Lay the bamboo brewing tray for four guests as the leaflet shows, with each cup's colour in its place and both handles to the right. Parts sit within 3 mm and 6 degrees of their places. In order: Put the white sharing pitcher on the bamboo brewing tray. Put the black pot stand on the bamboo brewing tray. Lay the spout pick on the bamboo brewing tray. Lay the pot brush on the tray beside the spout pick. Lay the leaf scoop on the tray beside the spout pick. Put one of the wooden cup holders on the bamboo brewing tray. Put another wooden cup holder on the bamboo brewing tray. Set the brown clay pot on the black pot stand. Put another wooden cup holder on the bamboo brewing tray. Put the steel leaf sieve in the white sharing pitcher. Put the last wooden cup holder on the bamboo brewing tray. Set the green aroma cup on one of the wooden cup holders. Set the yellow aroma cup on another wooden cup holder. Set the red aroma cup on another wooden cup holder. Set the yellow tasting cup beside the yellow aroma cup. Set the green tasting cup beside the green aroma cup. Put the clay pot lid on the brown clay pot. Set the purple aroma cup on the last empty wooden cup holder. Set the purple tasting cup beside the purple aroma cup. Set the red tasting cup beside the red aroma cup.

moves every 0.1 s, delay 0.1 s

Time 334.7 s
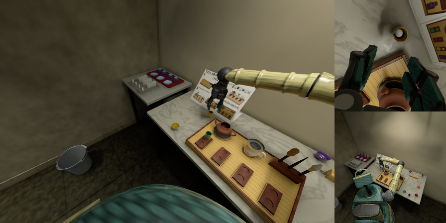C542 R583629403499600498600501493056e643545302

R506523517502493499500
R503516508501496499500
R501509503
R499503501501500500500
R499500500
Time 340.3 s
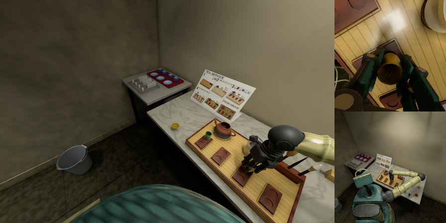C542 R601639304500600499599500489032e682554220

hold
R499504500
R498508500
R499509500e501507502
R500507500
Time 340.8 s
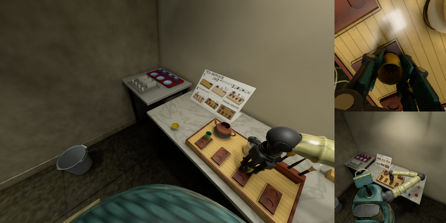C542 R600641304500600499599500489032e682554221

R500506500
hold
hold
hold
R500502500
R500499500
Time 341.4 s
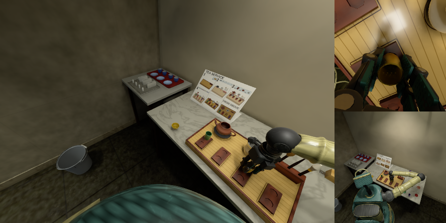C542 R600642304500600500599500489032e683556221

R500497500
R499495500
R499495500
hold
hold
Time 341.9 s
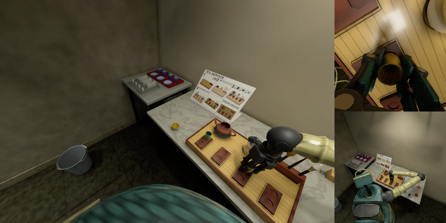C542 R600640304500600499599500489032e682555221

hold
R500502500
R500504500
R500505500
R500505500
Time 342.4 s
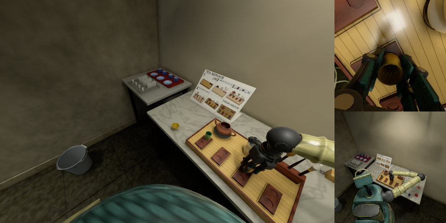C542 R600641304500600499599500489032e682555221

R500503499
hold
R499500500
hold
hold
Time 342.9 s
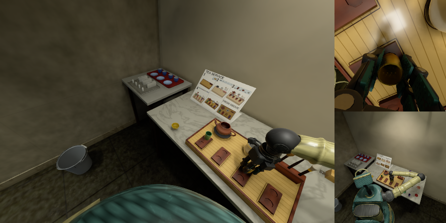C542 R600643304500600500599500489032e682556221

R500500500
R500500500500500500515
hold
hold
hold
hold
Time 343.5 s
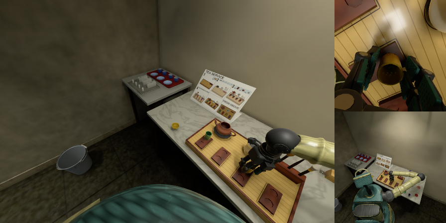C542 R601643304500600499599500489047e683556221

hold
R499494500
R499488500
R500480500
R500474500
R499471500e499493494
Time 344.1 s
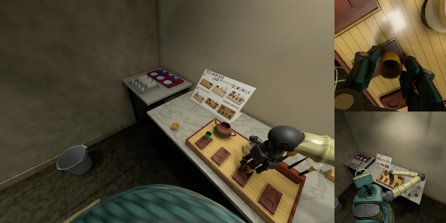C542 R601638304500600500599500489047e682554219

R499472500
R499478500
R500486501
R500494501
R500498500
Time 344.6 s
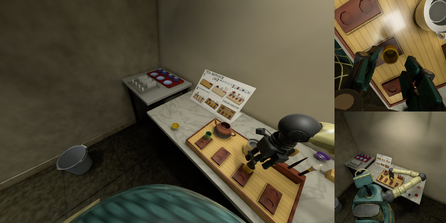C542 R601625304500600500599500489047e682550217

hold
R499500500
hold
hold
B500500497
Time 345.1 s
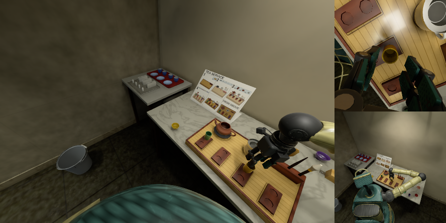C542 R601625304500600499599500489047e682550217

B500500487
R500499499 B500500473
R501499498 B500500459
R501500498500501501500 B500500447
R500500499 B500500438
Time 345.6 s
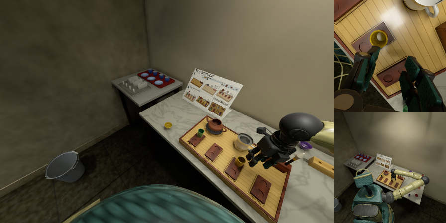C542 R601624304500600499599500489047e682550220

B500500431
R499499499 B500500428
B500500429
B500500433
B500500440
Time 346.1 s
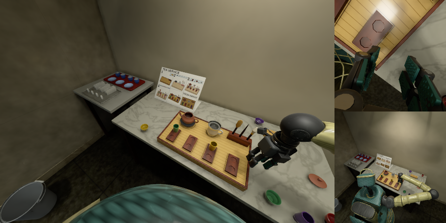C542 R601624304499600499599501488047e682551220

R499500501 B500500450
B500500462
B500500475
B500500489
R498500502
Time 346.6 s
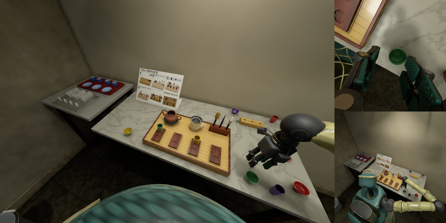C542 R601625304499600499599501488047e682551217

hold
hold
hold
R502494502500500500509
R506489506
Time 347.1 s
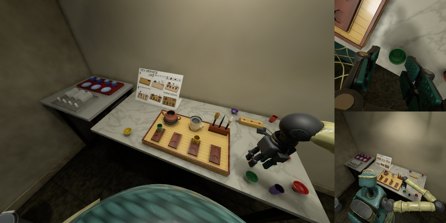C542 R601624304499600499599501488047e682550216

R514488514500501500500
R524490522
R534493532500502500500
R540497538e500501509
R543500541500502499500e500501513
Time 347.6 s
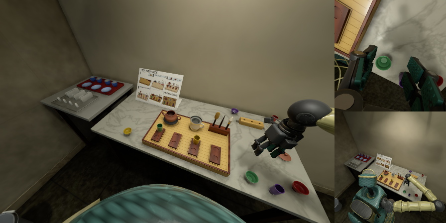C542 R614619316499600499599501486056e681548217

R545502541500503499500e499500516
R546502542501503499500e499499516
R545503542501502499500e498499520
R544504542501502499500e497499523
R545505542501502499500e496499526
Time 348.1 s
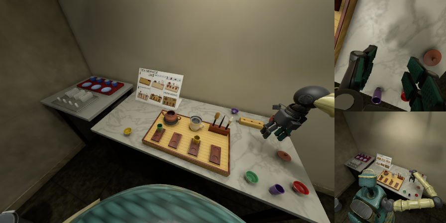C542 R639621339499600498598501481056e681548226

R545506542501502499500e496500527
R544507542501503499500e495501530
R544508542e493501534
R544509542501502498500e492503534
R544510542501503498500e491506536
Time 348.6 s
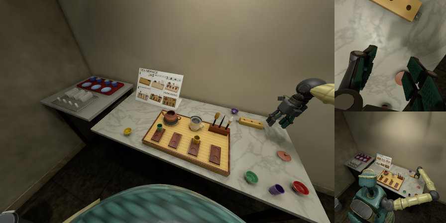C542 R664625362498600498597501477056e678548242

R544512541e489507539
R544512541501502499500e487509542
R544512542501503499500e485515544
R543513541e482518547
R541514539501502498500e478519549
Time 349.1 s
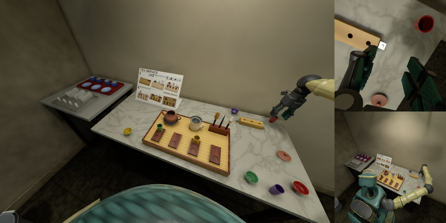C542 R691632387498600498596502473056e668556271

R534514533e478521545
R527515527501501498500
R517514517501501498500
R508512509501501498500
R502507503
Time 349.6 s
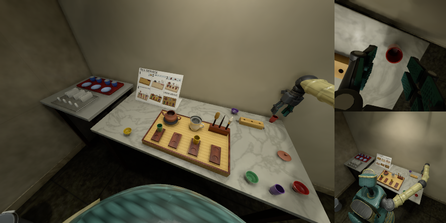C542 R704639399499600499596501470056e659565288

R499502501
hold
hold
R502505500
R503511500
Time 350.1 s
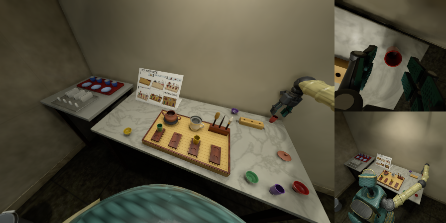C542 R704641400500600500595500470056e658566290

R503519500
R501524500
R499522500
R499516500
R499513500
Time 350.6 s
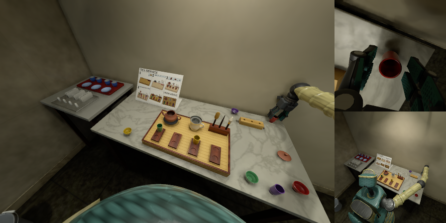C542 R705652400500600499595500470056e657571291

R499510500
R500505500
hold
hold
R499499500
R499499500500500500468
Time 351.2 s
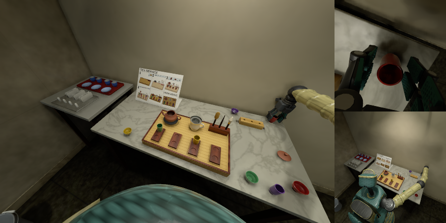C542 R705655400500600500595500470056e657573292

hold
hold
hold
hold
hold
R499493500
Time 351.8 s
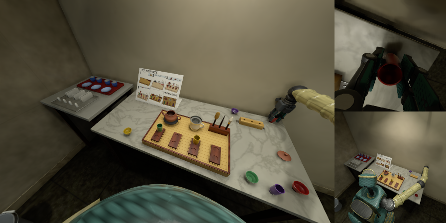C542 R705655400500600500595500470033e657573292

R497486500e503496495
R488479500e506489491
R476476499
R461478499
R448482499
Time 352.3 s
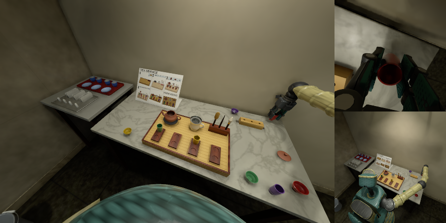C542 R700648400500600500595500470033e659568288

R441485499e506479487
R440487498e505486490
R439489499e501486494
R438489499e498484499
R437489499e497487500
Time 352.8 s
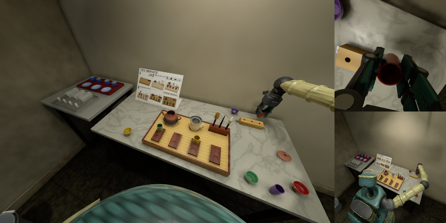C542 R669640399500600500595500470033e663557281

R438488499e495487503
R439489499e493488506
R438489499e491487509
R437489499e489488512
R438488499e488488512
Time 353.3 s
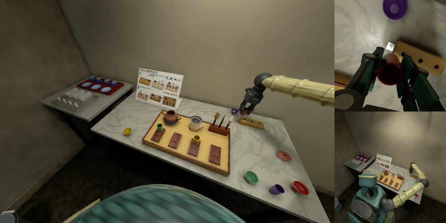C542 R635634398500600500595500470033e660549283

R438489499e485488516
R439489499e484489517
R439489500e482488518
R439489499e480488519
R439489498e479489520
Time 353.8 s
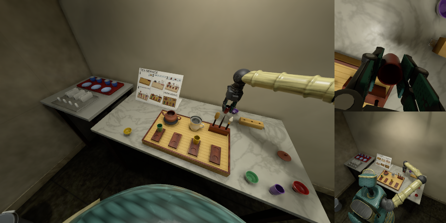C542 R598627397500600500595500470033e649540293

R439489498e477489520
R439489497500500500500e475489521
R440489495e475489520
R440490490e475488518
R441491485e477489515
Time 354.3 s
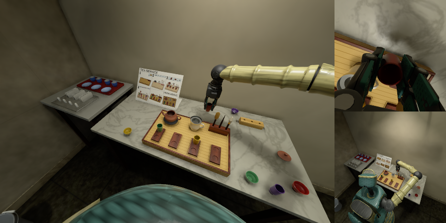C542 R568622396501600500595499470033e638535302

R444492478e479487511
R446492472e482487508
R451495465e485487505
R456497460e488488503
R459502455e490489502
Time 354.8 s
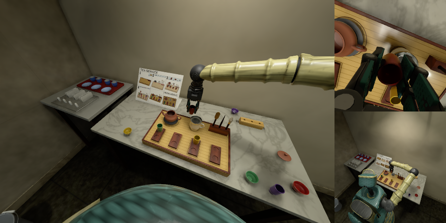C542 R538618382501600500595499470033e627527308

R463509454e490491503
R469521458e489497506
R474532465e488506511
R483538477e491514513
R491536488e494516512
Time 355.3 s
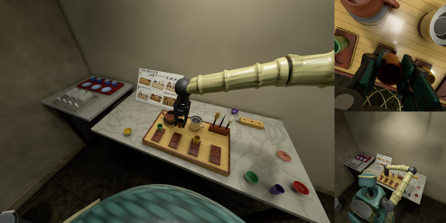C542 R519626359501600500595499470033e620524311

R497527495e496514509
R499517497
R499509498
hold
hold
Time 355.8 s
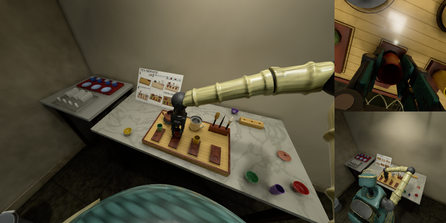C542 R516639355500600500595500470033e618530315

hold
R500503501
R500506501
R500507500
R500505500
R500505500
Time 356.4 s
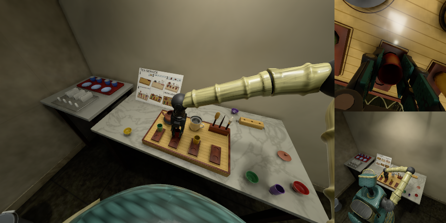C542 R516641355500600499595500470033e617531316

R500505500
hold
hold
R500501500500500500514
hold
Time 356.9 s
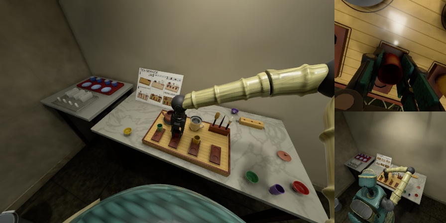C542 R516643355500600500595500470033e617531317

hold
hold
hold
hold
R499493500e502500499
R499486500
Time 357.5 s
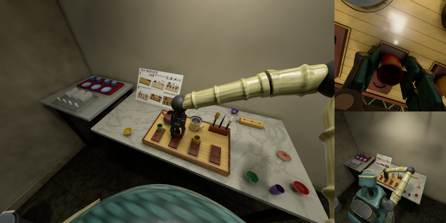C542 R516643355500600500595500470047e617532317

R500476500
R496470500e500485493
R479472502e487489502
R461480506e470492513
R448489509e457496521
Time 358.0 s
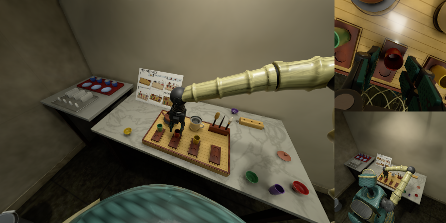C542 R512631356500600500595500470047e615526315

R446496509e455502523
R466500505e476513517
R489500502e500522510
Re512526506
R501500500e511528506
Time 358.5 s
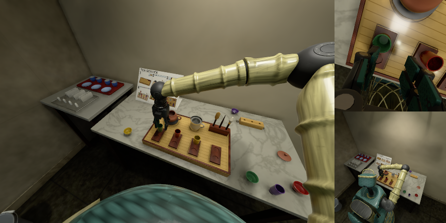C542 R493628359501600499595499470047e601530324

Re510529506
Re510528505
R499501500500500500527e506525505
R481502503e483509510
R455504507e457500517
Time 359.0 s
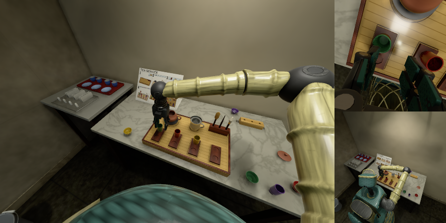C542 R492628359500600499595500470050e606545327

R439507509e444502520
R439509510e441508519
R443511509e444510516
R443514509e446518514
R442517509e447525512
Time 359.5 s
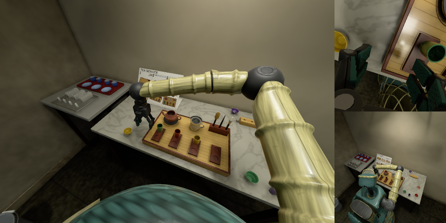C542 R463632364501600499595499470074e577548337

R443518508e446524509
R452518507e453518505
R463518505e463513502
R477516504e477511501
R488513503
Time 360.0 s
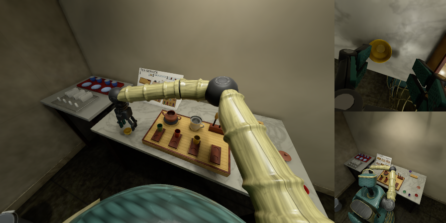C542 R436641368501600499595499470074e550559341

R495508501
R499503500
R501501500
hold
hold
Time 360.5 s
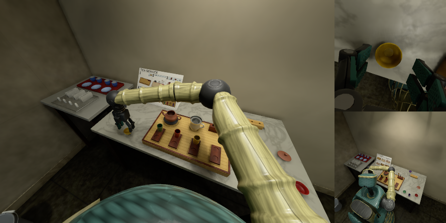C542 R432645369500600499595500470074e547561341

hold
R499506502
R498513504
R498520503e496512501
R498522502e497514501
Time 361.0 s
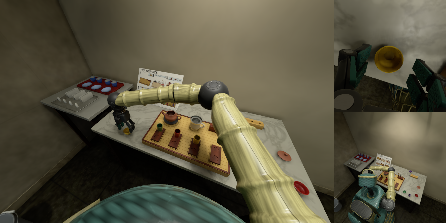C542 R432649370500600499595500470074e546563341

R499519501e498513501
R500513500
R500507500
R500502499
hold
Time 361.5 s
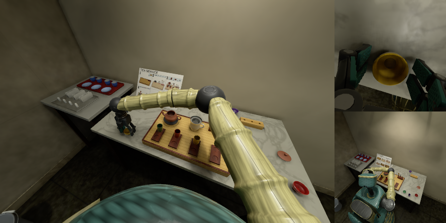C542 R431657370500600499595500470074e544568342

hold
R500500500500500500470
hold
hold
hold
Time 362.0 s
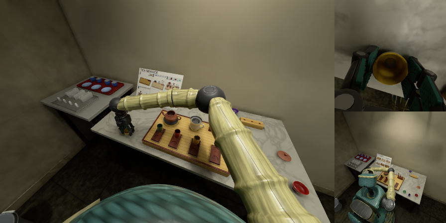C542 R432657370500600499595500470052e545568342

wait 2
R500493500500500500490
R501486500
R505477497e510487499
R511470492e517484499
R524469483e530478498
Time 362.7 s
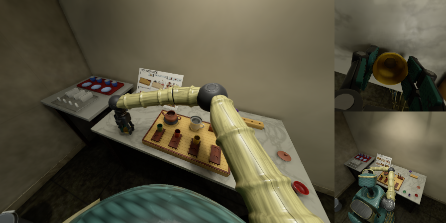C542 R433651369500600500595500470052e546564341

R535471475e541477497
R543478470e548479495
R548485467e550482493
R550490466e552486491
R551492468e552489489
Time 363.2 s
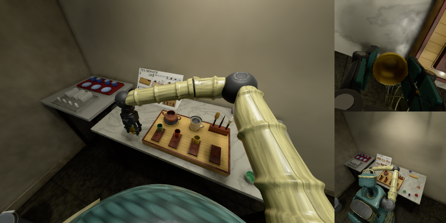C542 R452638356499600501596501470052e569553339

R553495470e552491487
R554496472e554491484
R556498476e555493481
R558499479e555496478
R559500483e556498475
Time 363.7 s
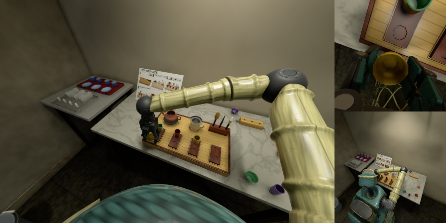C542 R481635340499600500596501470052e598547331

R560501486e556499471
R560502489e555501468
R560503492e554502465
R560504494e552503462
R557505495e548504461
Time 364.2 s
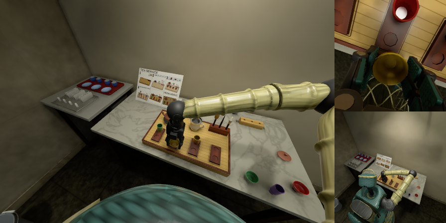C542 R514635333499600500595501470052e629547314

R549508495e540506465
R538510496e531507472
R524511498
R512510500
R505507500
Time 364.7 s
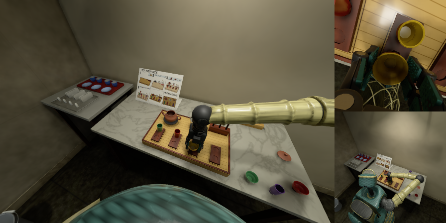C542 R537639331499600500596500470052e649551297

hold
hold
hold
R499504500
R499508499
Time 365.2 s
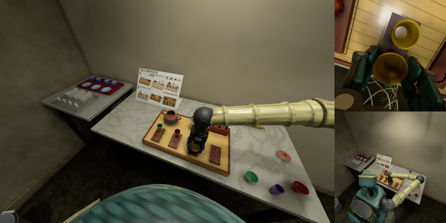C542 R539641331500600499595500470052e650551297

R500508499
R500507500
hold
hold
hold
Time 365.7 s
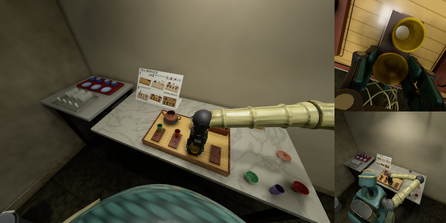C542 R539645331500600499595500470052e649553298

R500500500500500500516
hold
hold
hold
hold
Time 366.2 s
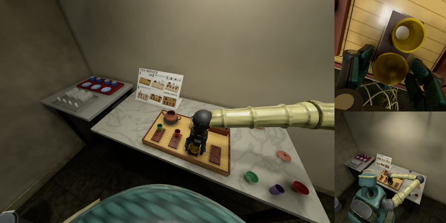C542 R539645331500600499595500470068e650553298

hold
R500494500e502500498
R500486499e503496496
R505478497e506490490
R513473494500501500500
R528478486500502500500e525489465
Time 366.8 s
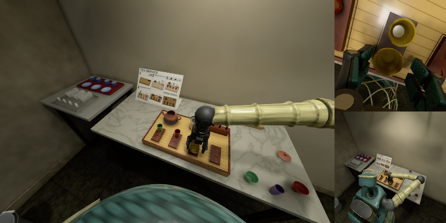C542 R542636329500600500595500470068e653549292

R543485479500503500506e535496450
R551492475499504500500e539502441
R553496474499504500500e537506436
R553501474500504500500e534510432
R554504474500504499500e530514431
